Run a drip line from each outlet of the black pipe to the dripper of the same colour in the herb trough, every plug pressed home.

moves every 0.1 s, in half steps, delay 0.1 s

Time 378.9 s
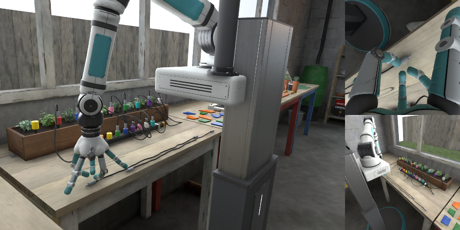C515 R439608442501600500420501559021t500481633i611464631m511515632r489515633l389464631e468448453

R502520498
R500514500
hold
hold
hold
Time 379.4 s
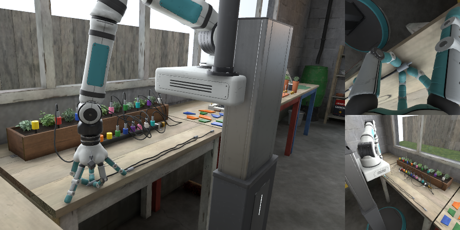C515 R439614441500600500419500558021t500481633i611464631m511515632r489515633l389464631e466453452

hold
Rt500504500i502499498m498497500r502497500l498499498
R502500500t500505500m498496500r503496500
Rt500505500m498496500r503496500
Rt500505500m497496500r504496500
Rt500500499m497496500r501500499
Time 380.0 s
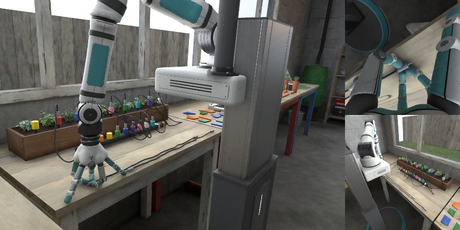C515 R439614441500600500419500558013t500486633i612464630m509512633r491512634l389464631e466453452

Rt500502498m499499499r501498498
Rt500505495i498500502m498497496r503495495l501500501
Rt500509493i495502504m497495494r504493494l504501503
Ri492502507m496494494l507502506
Ri494502505r503494496l507502506
Rt500508495i494502505m497494496l506502505
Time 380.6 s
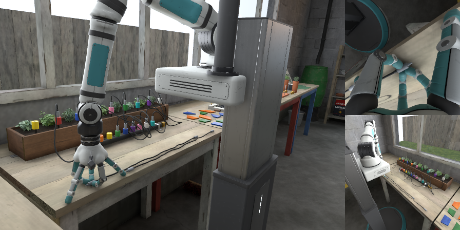C515 R439614441500600500418500558010t500487632i608465634m507511631r493511631l392465634e466453452

R502498500i494502505l507502505
R502490500i495502504
R502476502
R499456504i497501502l505502504
R497436506l506502504
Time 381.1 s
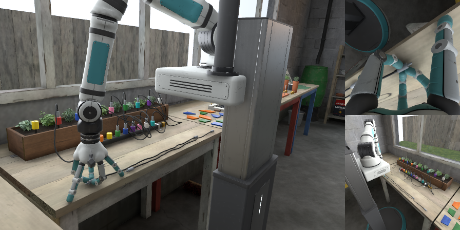C515 R439611441500600500418500558010t500487632i601467639m507511632r493511632l399467639e466451453

R490418508500498500500
R484406511500496500500i498501501l501500500
R472402519500496500500i497501502l500501500
R458406527500496500500i497501502r502493496l501501500
R445416533500496498500i496501502l503501502
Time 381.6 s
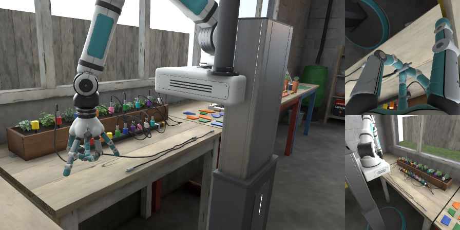C515 R435590444499600499417500556010t500487632i598468641m507511632r493511632l404468642e475434459

R436426537500496498500i498501501
R429434542500496500500m498493495l503501502
R425438543502496500500i498501501l501500500
R423442545502496500500
R420448546500494500500
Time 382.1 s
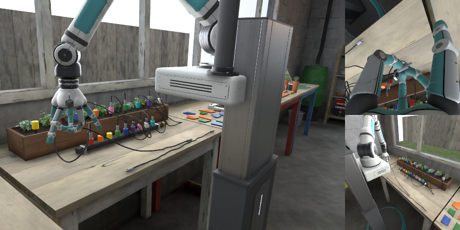C515 R417571454500600499415501553010t500487632i595469643m507511631r493510632l407470644e479427468

R420456550t500508494i497501501l502501501
R417464554500496502500
R415470554502494502500
R415476554i498500501l502501501
R415480554500496500500
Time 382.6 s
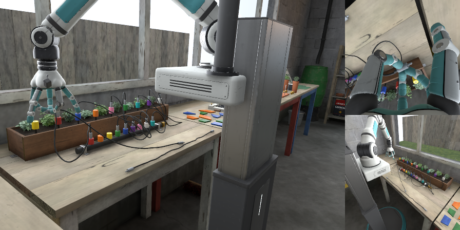C515 R394560467500600499413500549010t500487632i591471644m507511631r493510632l409470644e473432476

R413482555500496500500
R414490558502494502500
R417506556
R433530547500496502500
R458558531500496500500
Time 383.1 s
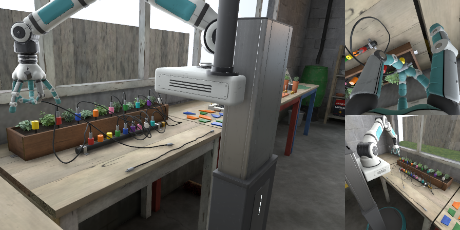C515 R370557482500600500411500545010t500487632i590471645m507511631r493510632l410471645e462449482

R479570516m496494496r504494495l501500500
R493566505502498502500
R500552500
R504538499
R504524501
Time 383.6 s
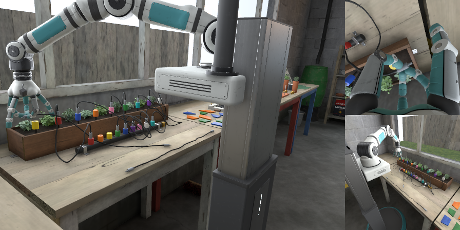C515 R364574487501600500410501543010t500487632i590471645m507511632r493511632l411471645e455466484

hold
hold
hold
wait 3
R504496499
hold
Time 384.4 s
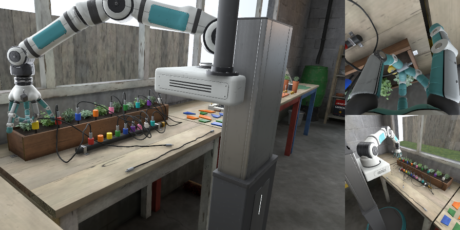C515 R364577487500600500410500543010t500487632i590471645m507511632r493511632l411471645e455467484

hold
hold
R502508498
R502516498t500507495m497495496r504494496
R502518500r503495496
R504516503498500502500
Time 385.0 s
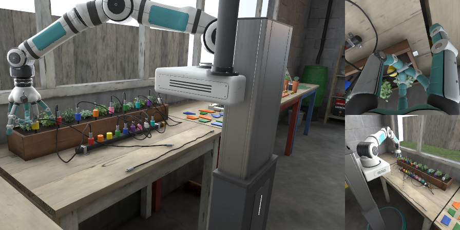C515 R364579486500600500410500543010t500487632i590471645m507511632r493510632l411471645e455469484

R505516505t500506496m498495496r503495497
R505514505
R505512507
R505508507
R503496505r502495497
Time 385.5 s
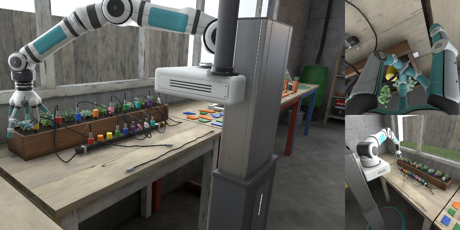C515 R364583487500600499410500543010t500487632i590471645m506512633r494511631l411471645e454471485

R502482500502498500500
R503470496511494498500
R503464492521488496500t500505497m499495497r502496497
R503460492527482495500m499496497
R505456495532480494500
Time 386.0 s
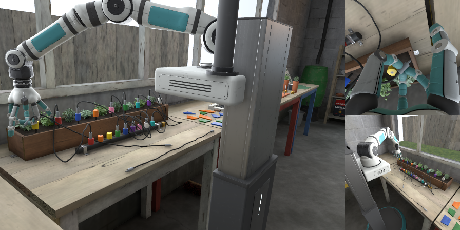C515 R364578487501600507408498539010t500487632i590471645m507512632r493510632l411471645e454469482

R508458503532482494500
R508464510532482494500
R511476518534480494500m498495497
R511486520534480494500t500506496r503495496
R510494522532480494500
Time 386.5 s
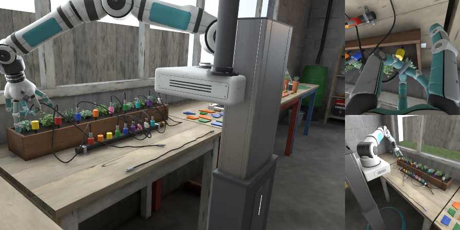C515 R365569489503593536402495521010t500487632i589471645m507512632r493510632l411471645e455466475

R511500520532480494500
R509502518534482494500
R510502514532482494500
R508502512527484495500
R506500511521488496500
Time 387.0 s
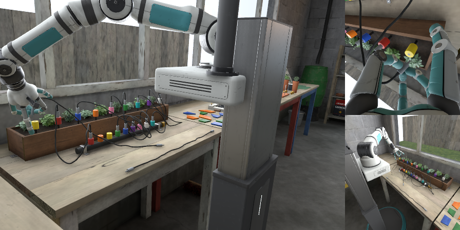C515 R366569495499579561400498502010t500487632i589471645m507512632r494511632l411471645e455469469

R505500505513492498500
hold
hold
hold
R503508505510502510500
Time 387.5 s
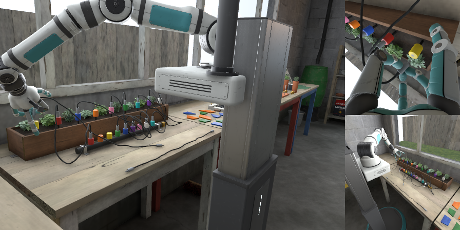C515 R367569496496572569400500495010t500487632i589471645m507512632r494511632l411471645e455470468

R504516509519504518500m497496497r503494495
R505518505516502515500
R504510503m498496498r503495496
R504506501t500504497m499497499r503496497
R502504500498500500500
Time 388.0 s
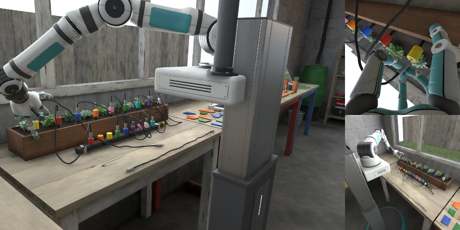C515 R367573498491565576400491496010t500488632i589471645m506512632r493510632l411471645e455473466

R503504496494500499500t500505497m499497498r503496496
R503502494490500498500r504495496
R505502495488500498500t500506496m498496497r504495495
R505502493488500500500
R505502493488500500500m499495497
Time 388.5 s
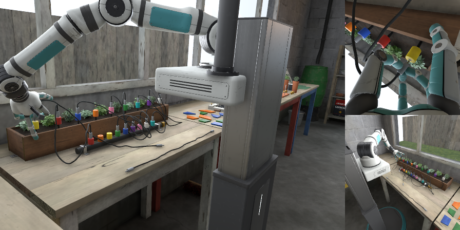C515 R367573497492569572400491497010t500488632i589471645m506513632r493510631l411471645e455472467

R505500493488500498500
R505500497492500499500
hold
hold
hold
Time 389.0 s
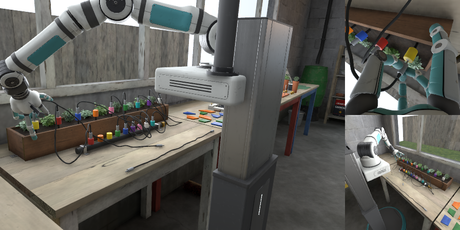C515 R367573495492574567400491497010t500488631i589471645m506513633r493510631l411471645e456469468

R504496501
R504490501
R504482501t500505498r504497498
R504478501t500504498m499495497r503497498
R504484501
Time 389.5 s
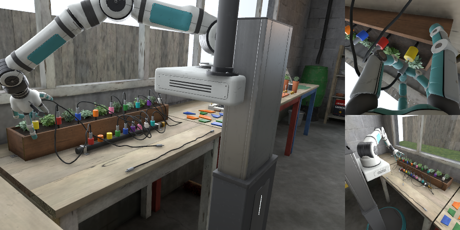C515 R367572495492574566400492497010t500488631i589471645m506513633r494510631l411471645e456468468

hold
hold
hold
hold
hold
R504504501499500492500
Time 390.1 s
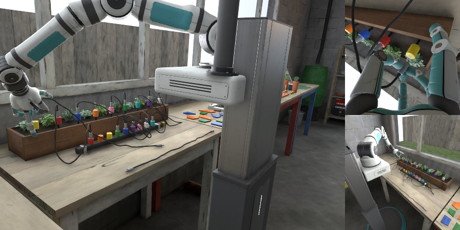C515 R367570495492574566400492497010t500488632i589471645m507513633r494511632l411471645e456467468

R504510503499500486500
R504512503498500487500
R504508501
R504506501
R504506501
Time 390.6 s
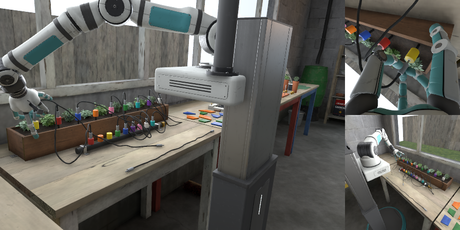C515 R367573496498575566400500498010t500488632i589471645m507513633r494511632l411471645e455472468

R502504498
hold
R502502498
Rt500505496m498495496r504496496
Rt500506496m498494496r504495496
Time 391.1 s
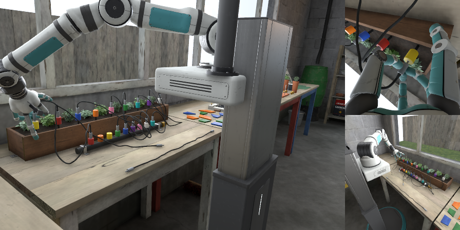C515 R367574495498575566400499498010t500488632i589471645m507513633r494511632l411471645e455473468

hold
Rt500505497
Rt500506496m497493495r504495495
R504502501t500507496r505494495
R504506501m497492494
R504508501
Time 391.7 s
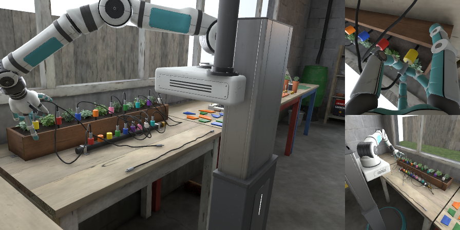C515 R367574495498575566400499498009t500488631i589471645m507512632r494510631l411471645e455473468

R504506501
R504506501
hold
hold
R504500501489510504500t500505497m497494496r504495496
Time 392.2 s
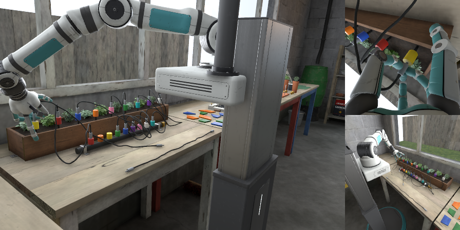C515 R367575496498575566400499498009t500489631i589471645m507512632r494510631l411471645e454474468

R504498501478520508500t500502499m499498499r501498499
R502494500474524509500t500499500m501500500r499500500
R502492500472526509500m500501500r499501500
R502488498472526509500t500499500
R504486501472526509500m500501499
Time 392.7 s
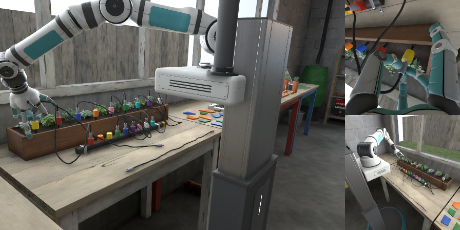C515 R367575495503587549402494517012t500487632i589471645m508513633r493511631l411471645e454471473

R504486501472524507500t500500499r500501500
R504488501472524507500
R504490499472526509500
R506492499472526509500t500500499l503497501
R508494499472526509500l506495502
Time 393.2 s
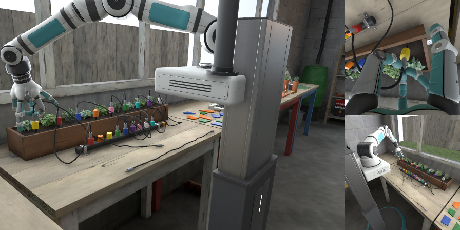C515 R367571494505597526408494540013t500486631i589471645m508514632r493512631l406476643e455466479

R510496500470528511500l508492503
R511498498470530511500i503499499l506488502
R511500498470528511500i504499498r500501500l504487501
R513508494478520508500l505484501
R515514495l506481501
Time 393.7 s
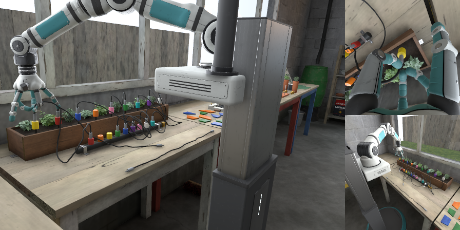C515 R366567494501600503418499557014t500485631i592470644m508514632r493512631l403484643e457460486

Rt500501500l506478500
R516518493493510503500l506476500
Rl507475500
Rl507473499
R515516495t500499500l507472499
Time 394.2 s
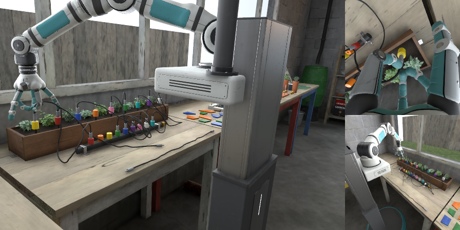C515 R366567494502600503418499557014t500486631i593470643m508514632r493512631l404484643e457460487

Rl507470498
Rl507470498
Rl507469498
Rl508468497
Rt500501500l508466497
Rl507465496
Rl508464496
Rl507463495
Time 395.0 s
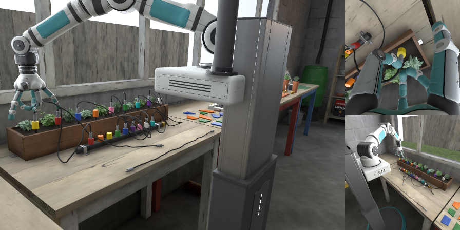C515 R366567494501600503418499557014t500485631i593470643m508514632r493512631l404481643e457460487

Rt500501500
hold
hold
Rl507463494
Rl506463494
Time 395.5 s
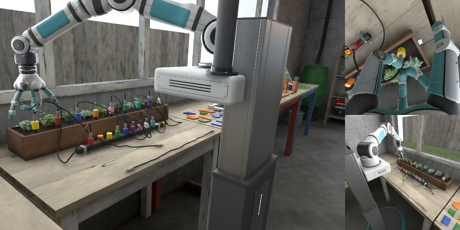C515 R366567494501600503418499557014t500486632i593470643m508514632r493512631l404481643e457460487

hold
hold
hold
Rl506463494
hold
Rl505463493
hold
hold
hold
hold
hold
Rt500500499
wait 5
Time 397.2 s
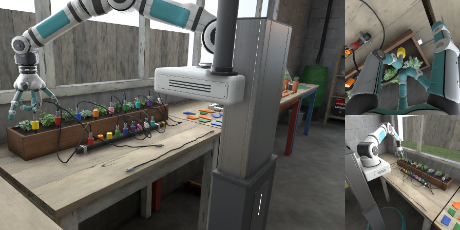C515 R365567494501600503417499556014t500485631i593470643m508514632r493512631l404481642e457460487

hold
Rt500501500
hold
hold
Rl505463494
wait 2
Rl504463494
hold
Rl504463493
Rl505463493
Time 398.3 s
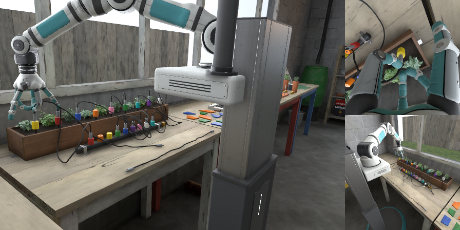C515 R365567494501600503417499556014t500486631i593470643m508514632r493512631l403481643e457460487

hold
R518514493503516496500l503465492
R518508493512520488500l507463493
R516506491512526490500l502461489
R516506491504532499500t500499501i505498497r499500500l496461486
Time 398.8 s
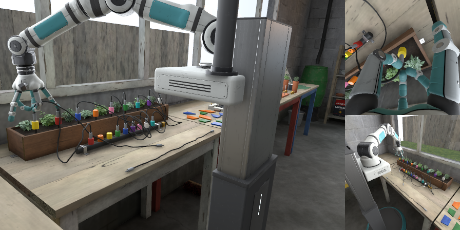C515 R366568495506599509419500558014t500486631i593470643m508514632r493512631l407483646e456463485

R518508491490528508500t500498502i512496492m501499501r499500501l489459481
R518512489479520514500i513496492l483456474
R518514491482516511500t500498502i510497493l483454474
R519516493489516504500i506498495r499500500l485456475
Ri504499497l485456474
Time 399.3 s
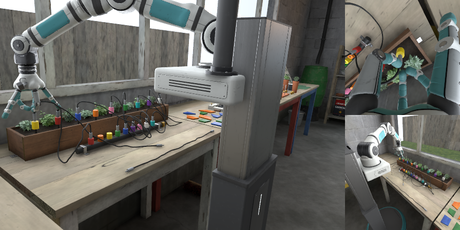C515 R365567494500600503424498565015t500484633i606466635m509513633r492513632l399487641e457459487

Rl487457475
Ri503499497l488458476
R525512494499506496500i502499498l489458476
R523508494506492491500i503499497l489458476
R521506494510486490500l488459476
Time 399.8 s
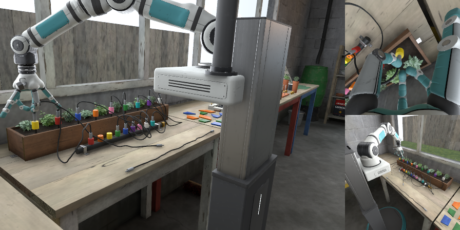C515 R365567494501600503422499563016t500484633i610464632m509513633r491512632l398485640e457460487

R521502496514486488500m501500500l488461475
R521498498523494484500l487464474
R519496497530504481500l485468474
R517492495525512484500l483470473
R507494497516512491500l491504493
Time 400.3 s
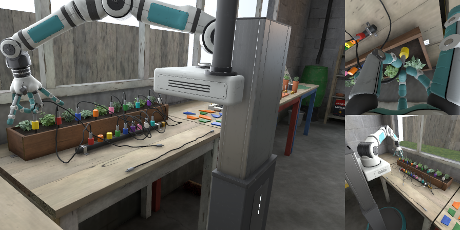C515 R367568494511597520412500548016t500484633i613463629m510513633r491513632l396448630e455467482

R503502505507520495500l496513502
R501502504502530498500l496514503
R504500503500536502500l497510501
R504500501497538506500l497507500
R504500501488528512500
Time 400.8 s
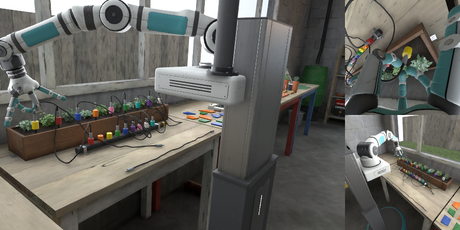C515 R367568494520595523424500565016t500484633i613463629m510513633r491513632l388459629e453477481

R506500501480514519500
R506500501475502526500
R506504501475498528500
R504504501482498521500
R504500501492498511500
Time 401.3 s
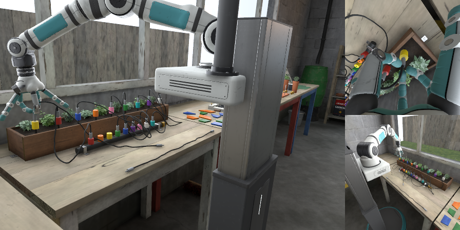C515 R367569493505600504433500574016t500484633i613463629m510513633r491513632l387463629e457462486

R502498500497498504500
hold
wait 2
Rt500503500m498498500r501498501
R504498499t500505500m497496500r503496501
R506500499t500506500m497496500
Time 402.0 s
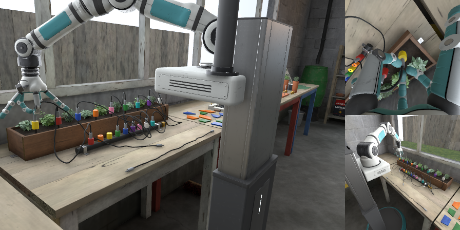C515 R367570493500600500432500574015t500484633i613463629m510513633r491512632l387463629e458459487

Rt500506500m497495500r503496500
R504498501t500506499m497495499r500500499
Rt500500499m496495499
Rt500507494i498500501m496495494r505494494l501500501
Rt500513488i494502505m493490489r509489490l504501504
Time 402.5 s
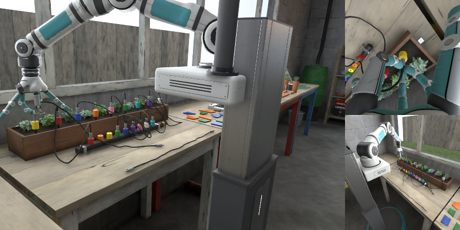C515 R367570493500600500432500574007t500490634i613463629m507509635r492510634l387463629e458459487

Rl507502506
Rt500515487i494502505m492489488r509489490l507502506
Ri494502505l506502505
R502500500i494502505l506502505
R502502500i494502504m491489488l506502505
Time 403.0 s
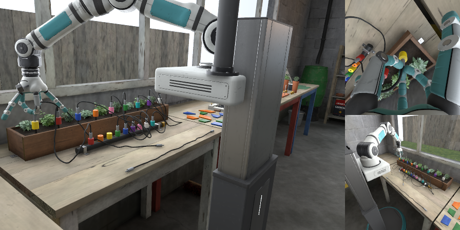C515 R367570493500600500432500574006t500490634i606466635m507508634r494509632l394465635e458459487

R504508501t500517485i494502504m490488487r509487489l506502504
R504516501t500518483i494502504m489486485r510486487l503501502
R506522501t500520481i493502504m488485483r511485485
R506524501i493502504l503501502
R506518501i494502503
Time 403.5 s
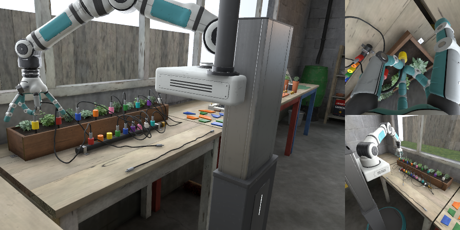C515 R367571493500600500432500574006t500490634i597468641m507509634r494509632l401468640e457460487

R510516502i495502503
hold
hold
R508508501t500519482i499500500m488486484r510486487l500500499
R506500503t500510489i508497495m493492490r506492492l494498496
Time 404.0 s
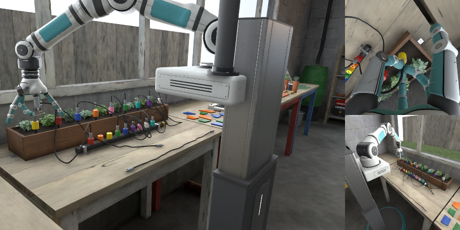C515 R367572493499600500432500574006t500490633i590471645m508508634r494509632l404468642e457460487

Rt500498496i515495491m500502496r499501498l490497493
R506496503t500492499i518494489m503507499r496506501l488496491
R509482508t500492500i515495489m503508500r495507502l491497493
R510466512t500493502i511497491r495507503l492498493
R512448514m502502501r498503501l494498495
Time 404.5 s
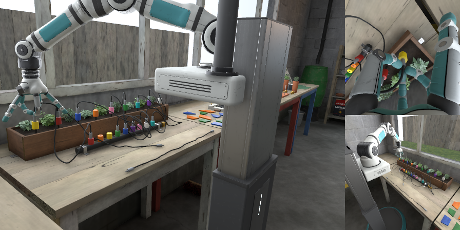C515 R367571494500600500432500574016t500484632i606465635m509513632r491512632l393465634e458459488

R514432513t500499500
R522420500t500501500l497499497
R534416482t500501500
R551440454
R571470436
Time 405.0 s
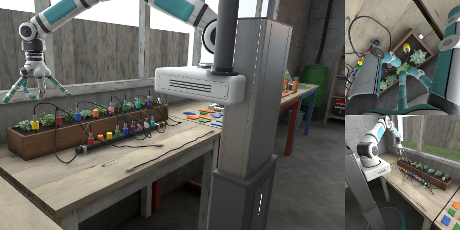C515 R372553494500600500432500574022t500481633i613464629m511515633r489515633l389464631e464445488

R590492443
R601500468
R610504498
R610506520
R608506532498504498500
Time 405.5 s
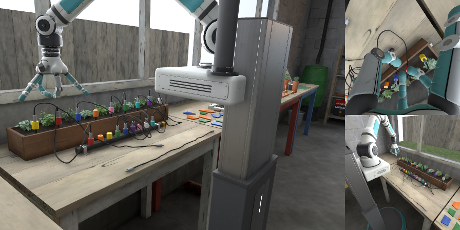C515 R395550484499600500432499574021t500482633i613464629m511515633r489515633l389464631e478427483

R607508538498508498500
R607508540500510500500
R607506540500512500500
R605506539500514498500
R605508539500512498500
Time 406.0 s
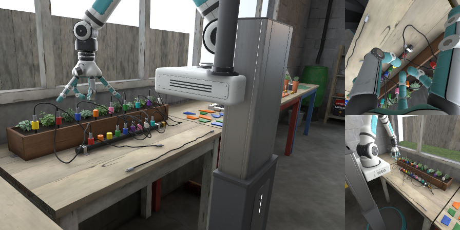C515 R423553493499600499438500578021t500482633i613464629m511515633r489515633l389464631e493415487

R604510541500512498500
R604514543500512500500
R601520547500514500500
R597528550500514498500
R592536553502512498500
